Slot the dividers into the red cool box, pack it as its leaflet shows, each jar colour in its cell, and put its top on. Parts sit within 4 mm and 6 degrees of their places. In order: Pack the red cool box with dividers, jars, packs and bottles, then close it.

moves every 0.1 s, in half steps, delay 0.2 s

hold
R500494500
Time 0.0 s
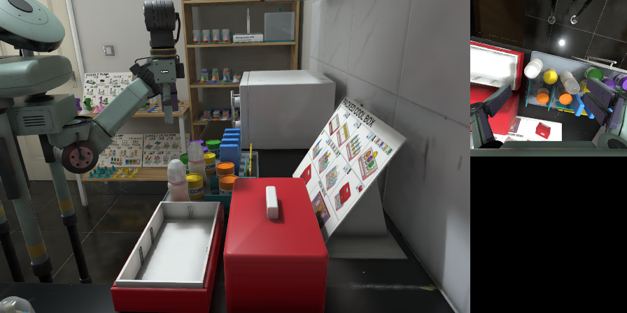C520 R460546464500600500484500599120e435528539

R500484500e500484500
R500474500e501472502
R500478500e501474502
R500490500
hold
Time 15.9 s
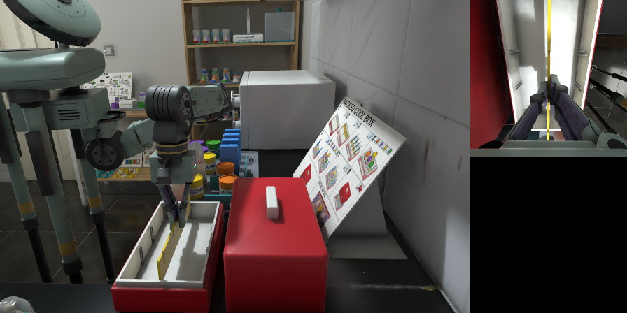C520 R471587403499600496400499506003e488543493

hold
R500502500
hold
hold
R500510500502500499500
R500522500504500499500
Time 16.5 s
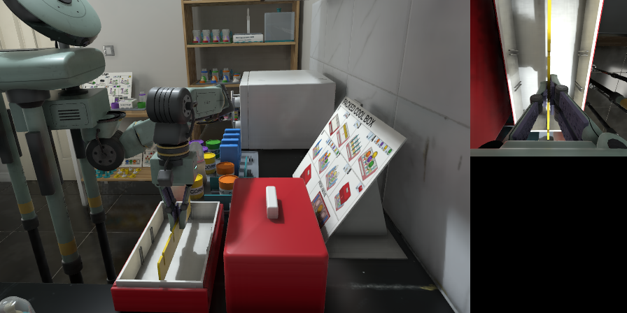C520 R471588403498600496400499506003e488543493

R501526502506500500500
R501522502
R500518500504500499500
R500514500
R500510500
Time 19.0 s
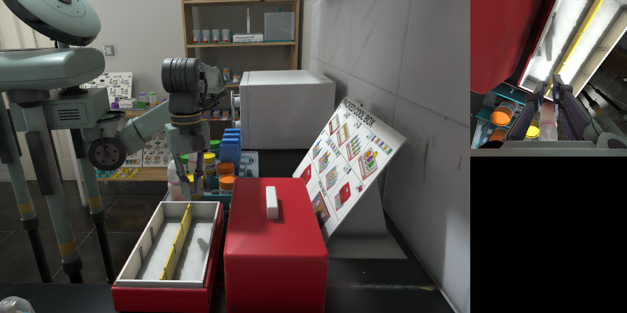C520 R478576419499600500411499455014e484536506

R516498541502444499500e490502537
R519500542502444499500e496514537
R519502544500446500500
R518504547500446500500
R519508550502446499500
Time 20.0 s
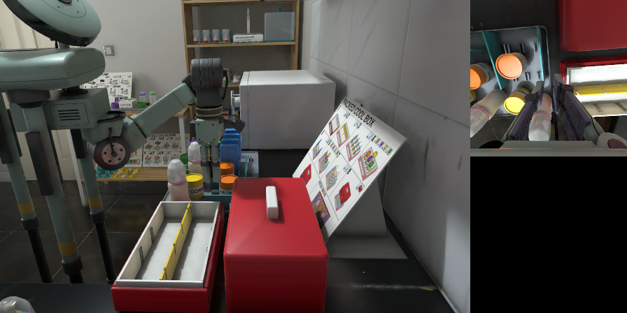C520 R488579444500600500489500401017e474535531

hold
R500502500
hold
hold
R499516498
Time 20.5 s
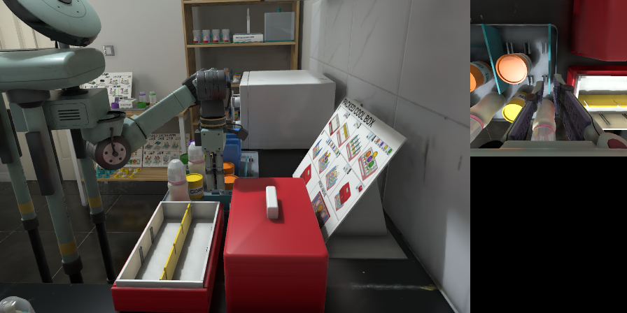C520 R489585446500600500493500400017e473537534

R501534497500498500500
R502544499e510522503
R500544500e510524505
R500538500
R500524500
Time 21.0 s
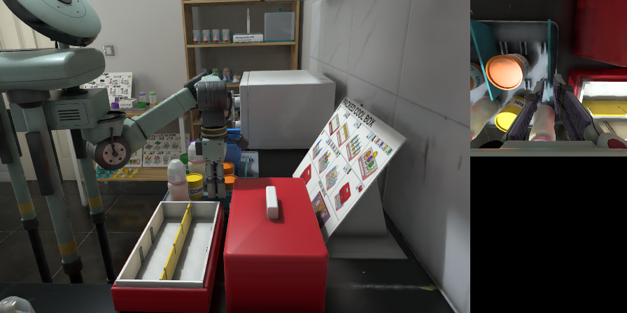C520 R489592446500600500494500400017e474539535

R500514500
R500504500
hold
R500498500500500500483
hold
R500500500
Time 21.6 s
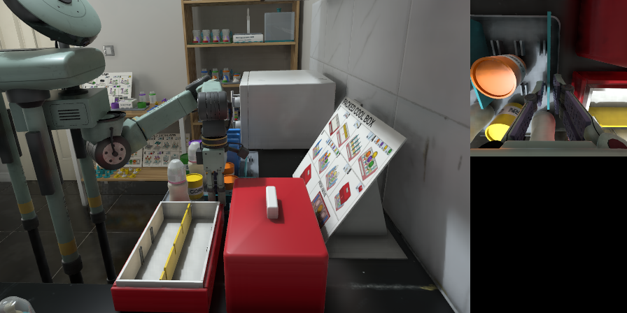C520 R489597446500600500494500400017e476542535

hold
hold
hold
hold
hold
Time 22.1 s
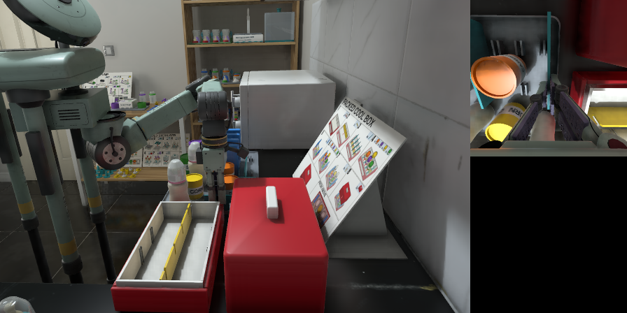C520 R489597446500600500494500400004e476542535

hold
hold
R500480500
R500456500
R500430500
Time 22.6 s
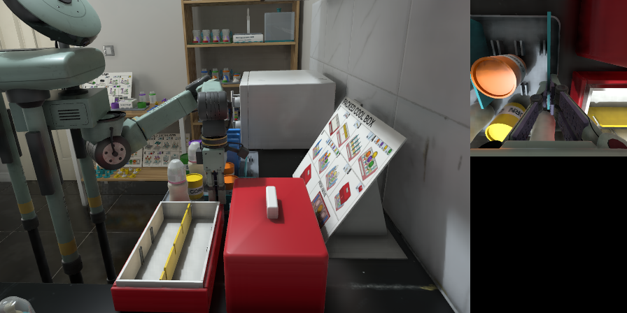C520 R489597446500600500494500400003e476542535

R500412500
R498408494
R495412485e505480471
R488424470e521496455
R482434453e519484443
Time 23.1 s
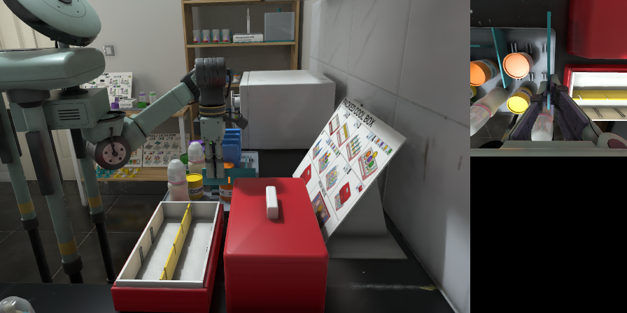C520 R489576445500600500494500400003e472534533

R475450433e510466431
R467462416e520478415
R464478402e528496404
R463492398e521494402
R461500399e519502401
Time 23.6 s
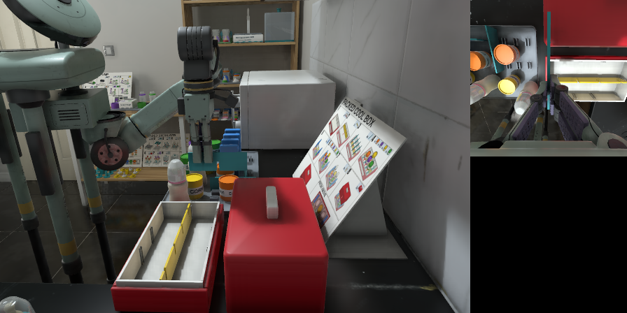C520 R483561428500600501494500400003e477529516

R459504400e516512399
R461510397e506508399
R461514399e494498403
R461516397e489498405
R462520401e483502408
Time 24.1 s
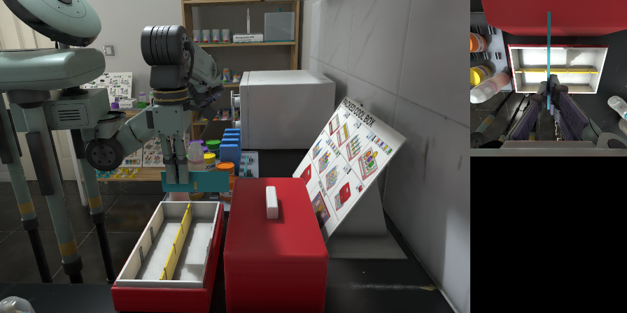C520 R472562401499600501494501400003e481530488

R463530403e482510411
R467542410
R474554431
R484562453
R494556477
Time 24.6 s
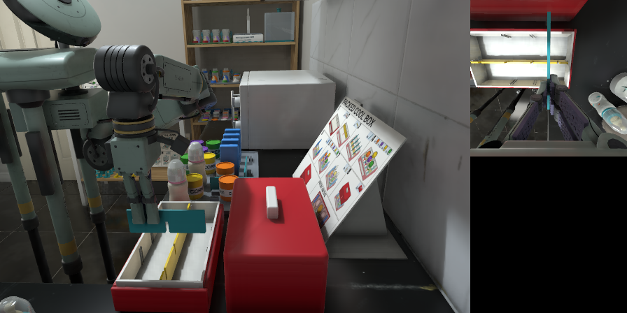C520 R462569376500600501494501400003e477531463

R500544494
R501524502
hold
R500500500
hold
